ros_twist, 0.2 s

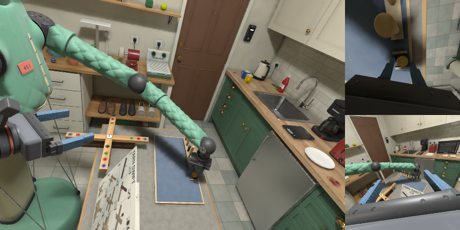R 464 -418 530, 70 69 -18, 71 -71 5, 110. L 961 -144 43, 0 0 -100, 95 -30 0, 41. Camera 613 -803 872, 17 81 -57, 98 -6 21

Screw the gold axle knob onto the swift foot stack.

right_twist: {linear: {x: 0.001, y: -0.003, z: -0.001}, angular: {x: 0.00, y: 0.00, z: 0.00}}
right_gripper: {position: 0.110}
left_twist: {linear: {x: -0.001, y: 0.001, z: -0.072}, angular: {x: 0.00, y: 0.00, z: 0.00}}
left_gripper: {position: 0.041}
